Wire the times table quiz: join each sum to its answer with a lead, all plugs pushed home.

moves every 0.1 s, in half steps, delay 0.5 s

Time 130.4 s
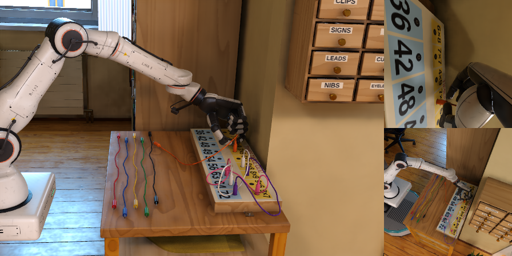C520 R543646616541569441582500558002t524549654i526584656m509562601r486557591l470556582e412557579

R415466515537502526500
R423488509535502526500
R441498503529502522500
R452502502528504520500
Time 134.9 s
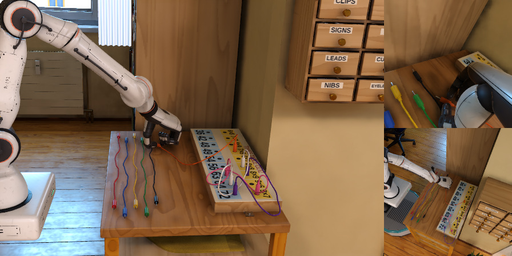C520 R475663638488598517581500558003t525549654i525585656m509562605r486557594l470556585e387542561

Rt501510496i502490495r500500496
Rm500500495r500500496l501501496
Rm500500496r500500496l501501496
Rt501507497i501493497m500500496r500500496
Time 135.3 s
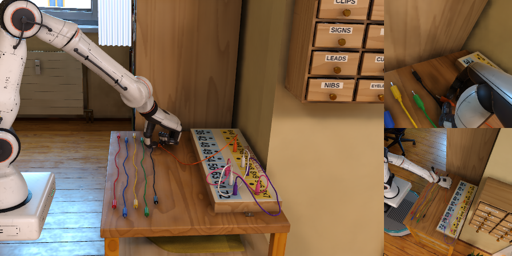C520 R475663638488598517581500558000t525552654i526581657m509562605r486557594l470556585e387542561

Rt500504499i500496499m500500496r500501496l500501497
Rt500503499i500497499m500500496r500501496l500501497
Rt500504499i501496499m500500496r500501496l500501497
Rt500506498i501494497m500500496r499501496l500501497
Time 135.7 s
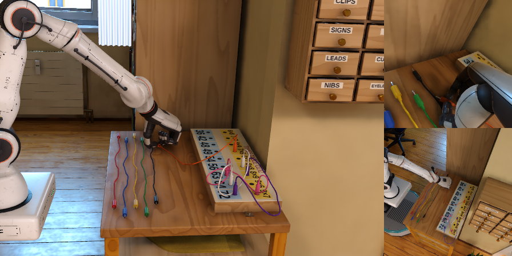C520 R475663638488598517581500558000t525553653i526579655m509562600r486557590l470556581e387542561

Rm500501496l500501497
R499488498t501510496i502490495r499502498
R499468498t501512495i502488494m500502498l500501499
R504444493498500499500t501508497i501492496r500502499l500501499
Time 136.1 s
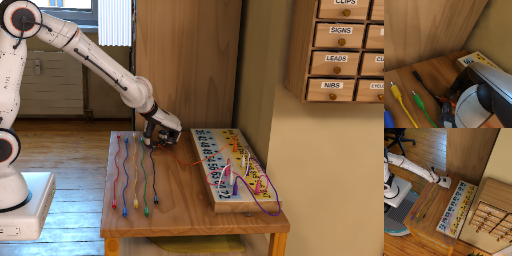C520 R475663638488598517581500558000t525553654i526579656m509562595r486557585l470558576e387542561

R512422487495498497500r500502499
R520408478491498494500t502509496i502491495
R525400474486498490500t502511495i502490495
R529400468482496489500t502512494i502489494
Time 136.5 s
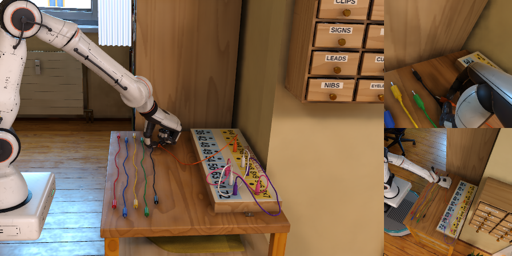C520 R475663638488598517581500558000t524553654i526579656m509563590r486558581l469559573e386541561

R531402467477496486500t502513494i502488494
R539412461472494480500i503487493
R548430450467494475500
R556452442463494474500
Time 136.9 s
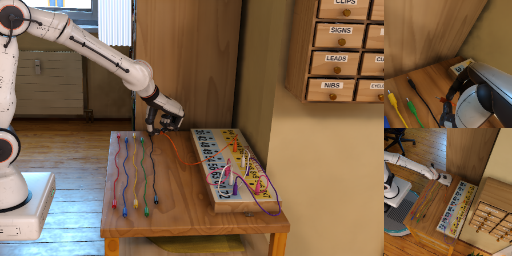C520 R478647636490599514581500559000t524553654i526578656m509564589r486561580l469560572e380540557

R562476437464492472500
R565492434462492470500
R566500430462494470500
R566502430466494471500
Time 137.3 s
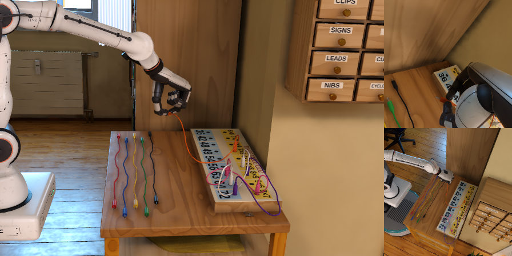C520 R486627628502600498579500561000t524554654i526578656m509564589r486561580l469560572e375539554

R570504427468494471500
R571504425474494475500
R571502425478494480500
R571506424482496483500
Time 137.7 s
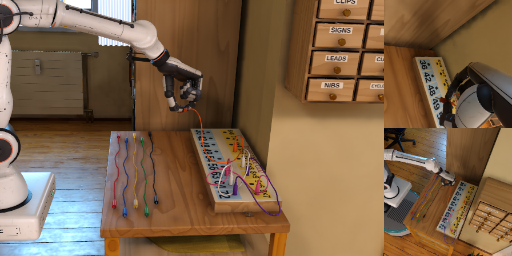C520 R500621613523594473576500565000t525553654i528578656m509564589r486561580l469560572e376539555

R574514422485498486500
R563536432490498489500
R546566450
R528578470
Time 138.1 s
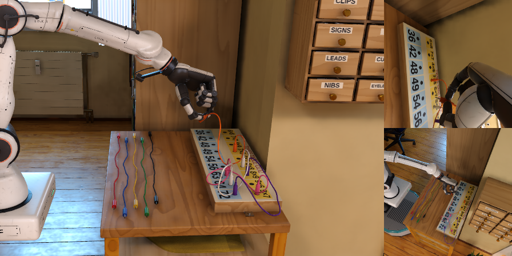C520 R519621595543578455573500569000t525553654i528578656m509564589r486561580l469560572e381540556

R514564485
R506546493
R502542494
R501544496t502510496i500491496
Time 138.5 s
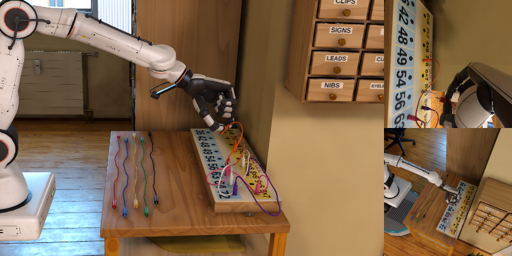C520 R533624582549571449572500570000t525553654i528578656m509564589r486561580l469560572e388541557

R501540498t501506497i499495497r499501499
R498528499
hold
R498500499t502506498
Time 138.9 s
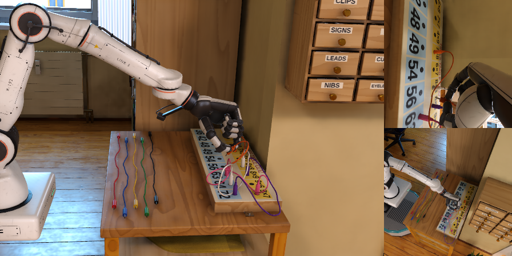C520 R537639578550570449572500570000t525553654i528578656m509564589r486561580l469560572e396544558

hold
hold
Rt502507497i502492496
R498496499t502509496i502490495
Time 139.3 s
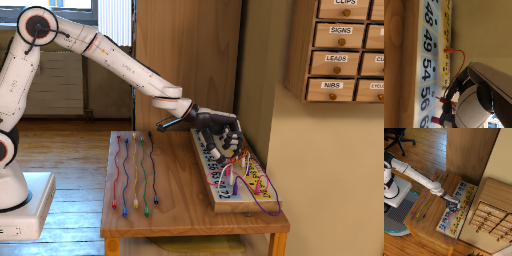C520 R537648577550570449571500570000t524553654i526579657m509564589r485561579l469560572e400545559

R496494499t502510495i502489494
R493494502t502512495i502488494
R493494504t501508497i501492496
R493496504t501506498i501494497
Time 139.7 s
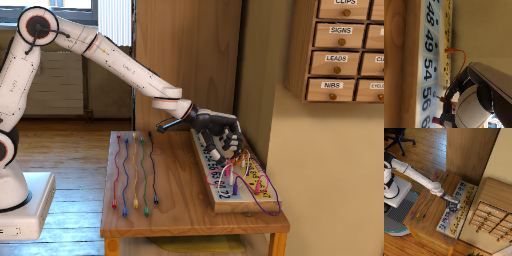C520 R537648577550570449571500570000t525553654i526579657m509564589r485561579l469560572e400545559

R493500504
R493504504
R493506502
R491506504
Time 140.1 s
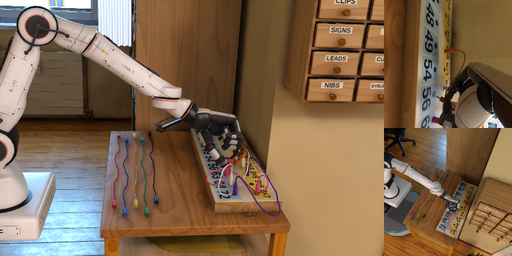C520 R537647578550570449571500570000t525553654i526579657m509564589r485561579l469560572e399545559

R488502505t501507497i501493496
R485500509t502508496i502491495
R482502512t502510495i502490494
R484498512t502509496i502491495
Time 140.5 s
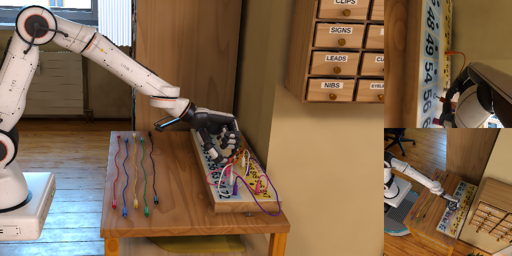C520 R536647579550570449571500570000t525553655i526579657m509564589r485561579l469560572e398545559

R482502514t502510495i502490494
R485504511t502511495i502488494
R491506502t503513494i503487493
R499506496t503513493i503486492
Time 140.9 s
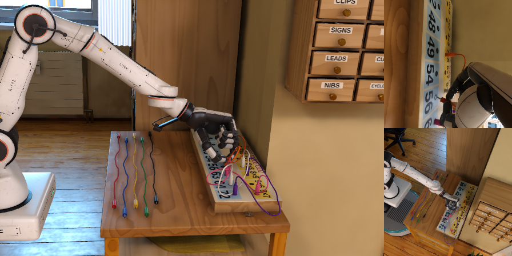C520 R534648580550570449571500570000t524553655i526579657m509564589r485561579l469560572e397544560

R499508496
hold
hold
R499502498
